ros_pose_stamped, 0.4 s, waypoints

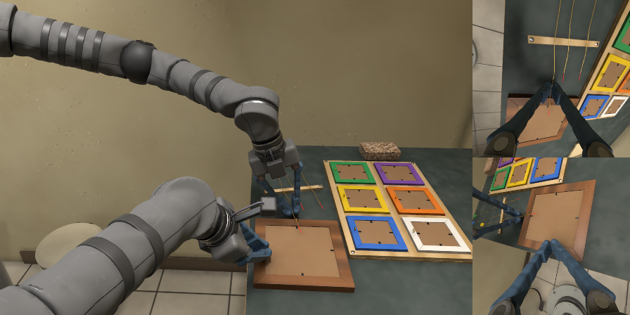R 633 -69 33, 51 39 -76, 24 -92 -32, 0. L 718 66 25, 32 -4 -95, 95 -2 32, 0. Camera 561 -569 538, 5 86 -51, 100 -6 -1
right_pose: {position: {x: 0.6331, y: -0.0689, z: 0.0330}, orientation: {x: -0.937, y: -0.068, z: -0.287, w: 0.190}}
right_gripper: {position: 0.0000}
left_pose: {position: {x: 0.7183, y: 0.0655, z: 0.0247}, orientation: {x: 0.707, y: 0.687, z: 0.102, w: 0.130}}
left_gripper: {position: 0.0000}

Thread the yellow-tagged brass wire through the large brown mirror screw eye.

right_pose: {position: {x: 0.6330, y: -0.0684, z: 0.0284}, orientation: {x: -0.937, y: -0.067, z: -0.286, w: 0.190}}
left_pose: {position: {x: 0.7200, y: 0.0564, z: 0.0263}, orientation: {x: 0.707, y: 0.687, z: 0.103, w: 0.130}}
left_gripper: {position: 0.0190}
